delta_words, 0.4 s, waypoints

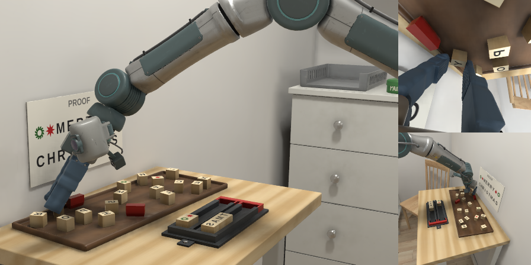R -271 360 1070, -49 84 -23, 28 -10 -95, 30. Camera 394, 0 20 98, 100 -1 0

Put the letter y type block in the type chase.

R right 0 tipaway 0 close 15
